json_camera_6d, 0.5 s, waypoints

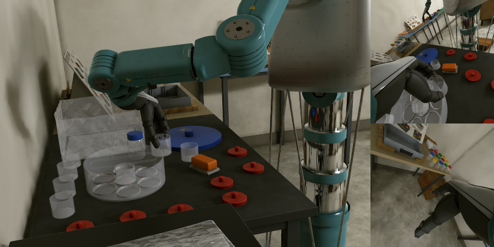R 382 -265 1794, 7 95 31, -83 -12 55, 96, tips 15 -12 123, 21 106 124, 4 106 125. L -62 33 995, 34 91 24, -19 31 -93, 43, tips 15 -16 124, 24 -75 125, 6 -75 125. Base. Camera 1262, -6 -95 -31
{"right": {"position": [0.382, -0.265, 1.794], "rotation": [-0.557, 0.289, -0.778, -0.828, -0.120, 0.548], "gripper": 0.096, "thumb": [0.015, -0.012, 0.123], "index": [0.021, 0.106, 0.124], "middle": [0.004, 0.106, 0.125]}, "left": {"position": [-0.062, 0.033, 0.995], "rotation": [0.922, -0.269, -0.279, -0.190, 0.314, -0.930], "gripper": 0.043, "thumb": [0.015, -0.016, 0.124], "index": [0.024, -0.075, 0.125], "middle": [0.006, -0.075, 0.125]}, "base": [0.000, 0.000, 0.000]}

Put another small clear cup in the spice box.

{"right": {"position": [0.382, -0.265, 1.794], "rotation": [-0.557, 0.289, -0.778, -0.828, -0.121, 0.548], "gripper": 0.096, "thumb": [0.015, -0.012, 0.123], "index": [0.021, 0.106, 0.124], "middle": [0.004, 0.106, 0.125]}, "left": {"position": [-0.098, 0.046, 1.013], "rotation": [0.922, -0.263, -0.284, -0.199, 0.308, -0.930], "gripper": 0.028, "thumb": [0.015, -0.025, 0.123], "index": [0.023, -0.070, 0.124], "middle": [0.006, -0.071, 0.124]}, "base": [0.000, 0.000, 0.000]}
